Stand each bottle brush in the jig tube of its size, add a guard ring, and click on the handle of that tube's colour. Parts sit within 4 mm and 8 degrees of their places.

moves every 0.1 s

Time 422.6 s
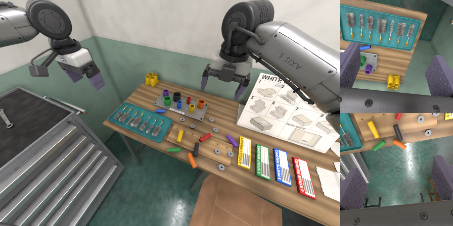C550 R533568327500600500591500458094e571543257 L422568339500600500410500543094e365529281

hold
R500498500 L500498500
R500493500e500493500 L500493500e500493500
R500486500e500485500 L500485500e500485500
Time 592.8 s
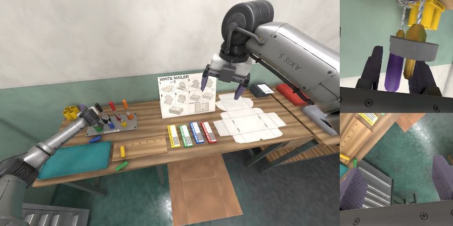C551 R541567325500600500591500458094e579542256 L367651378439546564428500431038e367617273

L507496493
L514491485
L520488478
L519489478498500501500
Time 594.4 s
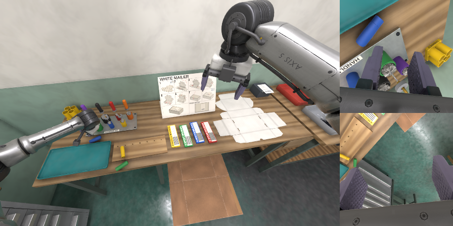C551 R541567325500600500591500458094e579542256 L380657343446583513422445528038e358599273

L500516498468522495500
L500516502470522492500
L500515505471522490500
L500513506474520490500
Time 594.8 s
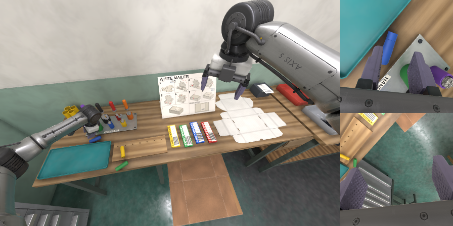C551 R541567325500600500591500458094e579542256 L379664344456589488434477572038e364606277

L500512506479517491500
L499511504487511494500
L499509502495505497500
L499506500499502499500
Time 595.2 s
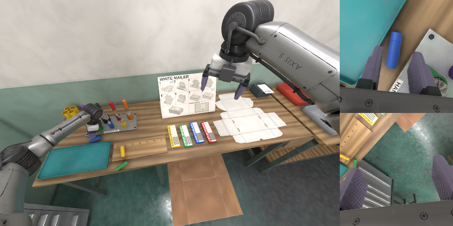C551 R541567325500600500591500458094e579542256 L379669345462589476447500585038e369610281

L500504500
L500503500
hold
hold
hold
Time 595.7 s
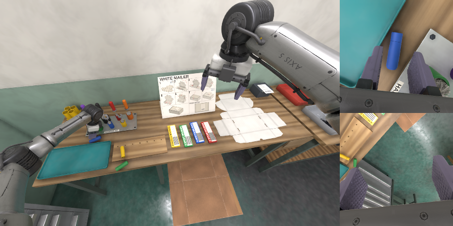C551 R541567325500600500591500458094e579542256 L379670345462589477448500585038e370611281

L502502502500500500495
L504506503
L505513502
L503519501
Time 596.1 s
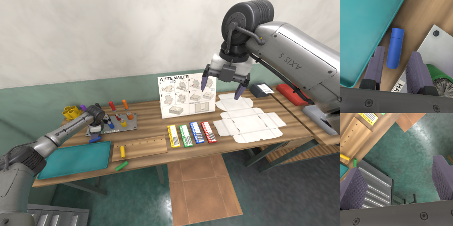C551 R541567325500600500591500458094e579542256 L381674346462589476447500585033e372613282

L501522501
L501521500
L500515500
L500508500500500501473
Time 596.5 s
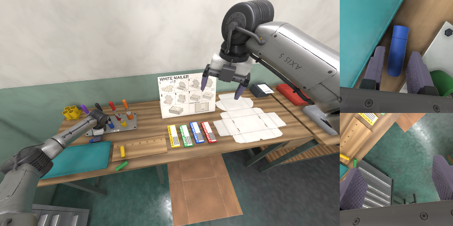C551 R541567325500600500591500458094e579542256 L381682346462589476448500585033e375617283

L500503500
L500501500
hold
L500501500500500500490
L500501500500500500490
L500500500500500500490
L500496500
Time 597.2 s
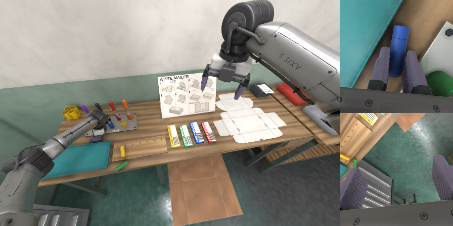C551 R541567325500600500591500458094e579542256 L381682346461589476447500585021e375617283

L500490500
L500479501502499501500
L502471503506496502500
L505471507515490505500
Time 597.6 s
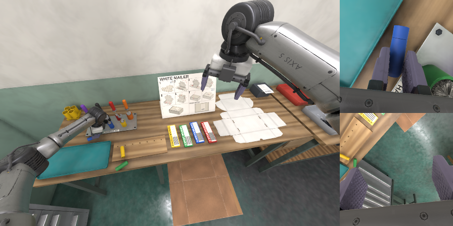C551 R541567325500600500591500458094e579542256 L381674347460589479445495584021e372614282

L507475510523484508500
L510478512528480508500
L511478514531479506500
L511478515532480504500
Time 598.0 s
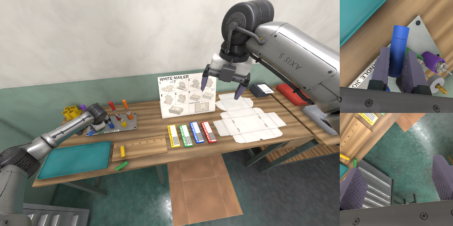C551 R541567325500600500591500458094e579542256 L385664352453588504428459556021e368611280

L511478514533480502500
L511478514534480499500
L511478514534481496500
L511477514534482494500
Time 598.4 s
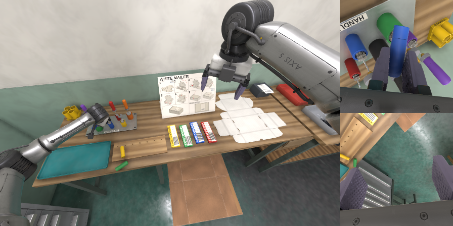C551 R541567325500600500591500458094e579542256 L390654358448579532418444506021e367612277

L512477513534483493500
L512477513534485490500
L512477513534487488500
L511478513534488487500e504512494
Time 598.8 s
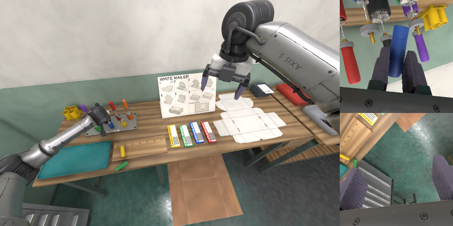C551 R541567325500600500591500458094e579542256 L395644364448566555414461466021e368616275

L511480512531490486500
L509488509524493488500
L506498506515496492500
L503504503507498496500
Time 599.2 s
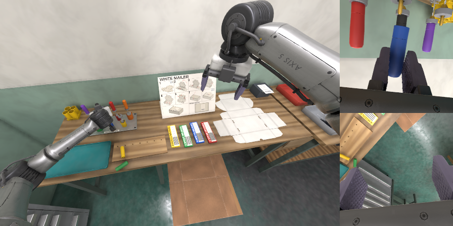C551 R541567325500600500591500458094e579542256 L400638368451548572417498445021e370623272

L500505501503500499500
hold
hold
hold
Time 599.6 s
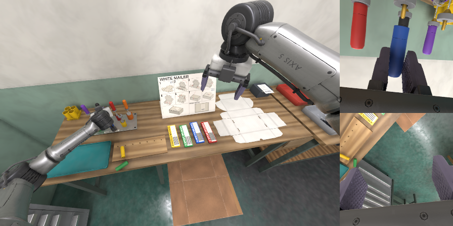C551 R541567325500600500591500458094e579542256 L400639369451547574417500445021e370624272

L501503500
L501506499500500499500
L501507499
L500507500
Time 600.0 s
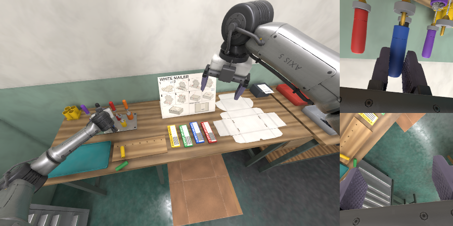C551 R541567325500600500591500458094e579542256 L400642368452547574417501445021e371625271

L500508500
L500508500
L501510499
L501511498499500500500
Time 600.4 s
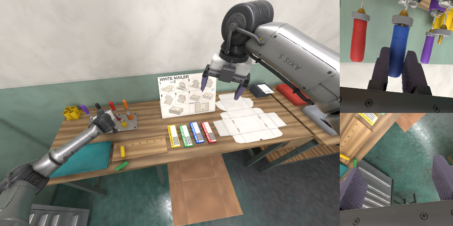C551 R541567325500600500591500458094e579542256 L400645368452547574417501445021e372626270

L501510498
L501513497497500499500
L501515495
L501517494496500498500
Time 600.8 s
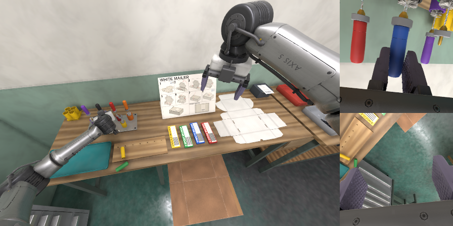C551 R541567326500600500591500458094e579542256 L400646368451546574417501445021e372627269

Le500501500
hold
L501511497497500498500
L501505498498500499500
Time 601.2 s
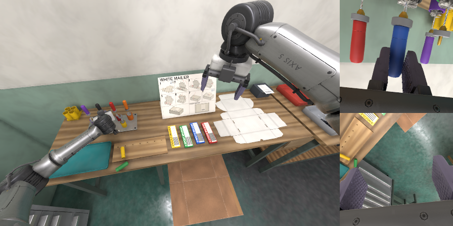C551 R541567326500600500591500458094e579542256 L400646368451546574417501445021e372627269

L501500500
L500496501499500499500
L500495501
L500496501
